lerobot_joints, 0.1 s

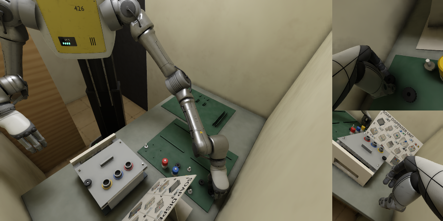R joints 2 24 -21 137 31 -83 -2, 466 -163 214, 6 6 -100, 73 68 9, 33, tips 15 26 135, 25 75 135, 6 76 135, -11 76 131. L joints 29 37 -20 50 48 -37 -5, 700 531 24, 0 0 -100, -100 0 0, 10, tips 16 -33 135, 16 -72 136, 7 -47 80, -11 -44 71. Torso joints 927. Base. Camera 916 234 752, -72 18 -67, 19 98 6
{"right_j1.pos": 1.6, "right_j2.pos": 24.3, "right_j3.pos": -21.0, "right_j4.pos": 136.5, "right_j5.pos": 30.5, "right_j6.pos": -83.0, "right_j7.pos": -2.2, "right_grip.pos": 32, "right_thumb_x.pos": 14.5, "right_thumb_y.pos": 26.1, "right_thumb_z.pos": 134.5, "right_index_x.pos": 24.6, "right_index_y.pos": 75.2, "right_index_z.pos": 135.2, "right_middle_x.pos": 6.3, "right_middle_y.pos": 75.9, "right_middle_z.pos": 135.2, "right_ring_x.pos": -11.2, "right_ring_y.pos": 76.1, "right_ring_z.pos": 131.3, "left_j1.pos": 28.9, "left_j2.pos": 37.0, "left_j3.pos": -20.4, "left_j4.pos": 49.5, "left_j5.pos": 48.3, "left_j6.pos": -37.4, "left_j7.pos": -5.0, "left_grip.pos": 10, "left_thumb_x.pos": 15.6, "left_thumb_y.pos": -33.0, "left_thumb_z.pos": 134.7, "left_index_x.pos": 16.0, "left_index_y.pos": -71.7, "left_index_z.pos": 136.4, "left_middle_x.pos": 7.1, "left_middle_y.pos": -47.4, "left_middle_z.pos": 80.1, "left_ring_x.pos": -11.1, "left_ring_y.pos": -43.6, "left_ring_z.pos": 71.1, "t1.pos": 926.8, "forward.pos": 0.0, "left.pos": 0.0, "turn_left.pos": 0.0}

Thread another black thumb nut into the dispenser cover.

{"right_j1.pos": 1.6, "right_j2.pos": 24.3, "right_j3.pos": -21.0, "right_j4.pos": 136.6, "right_j5.pos": 30.5, "right_j6.pos": -83.0, "right_j7.pos": -2.2, "right_grip.pos": 32, "right_thumb_x.pos": 14.6, "right_thumb_y.pos": 26.1, "right_thumb_z.pos": 134.6, "right_index_x.pos": 24.6, "right_index_y.pos": 75.3, "right_index_z.pos": 135.3, "right_middle_x.pos": 6.3, "right_middle_y.pos": 75.4, "right_middle_z.pos": 135.3, "right_ring_x.pos": -11.2, "right_ring_y.pos": 76.1, "right_ring_z.pos": 131.4, "left_j1.pos": 28.1, "left_j2.pos": 37.6, "left_j3.pos": -20.0, "left_j4.pos": 52.2, "left_j5.pos": 47.1, "left_j6.pos": -39.0, "left_j7.pos": -3.3, "left_grip.pos": 0, "left_thumb_x.pos": 16.1, "left_thumb_y.pos": -41.6, "left_thumb_z.pos": 131.6, "left_index_x.pos": 17.5, "left_index_y.pos": -59.5, "left_index_z.pos": 132.9, "left_middle_x.pos": 7.1, "left_middle_y.pos": -47.4, "left_middle_z.pos": 78.1, "left_ring_x.pos": -11.1, "left_ring_y.pos": -43.5, "left_ring_z.pos": 69.6, "t1.pos": 926.7, "forward.pos": 0.1, "left.pos": 0.1, "turn_left.pos": 0.0}
